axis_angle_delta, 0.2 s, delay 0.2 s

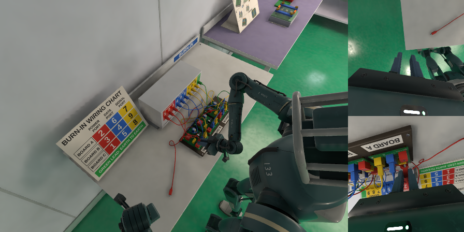R 394 -104 87, 78 -5 -63, 6 100 0, 13. L 381 380 292, 8 -3 -100, -38 -92 0, 22. Base. Camera 251 398 1055, 30 -48 -82, -84 -54 1

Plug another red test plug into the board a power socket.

right position: -0.1 0.1 -0.6; rotation: -0.06 -1.00 0.00 6.0; gripper: 0.0
left position: 0.0 0.0 0.0
base: 0.0 0.0 0.0
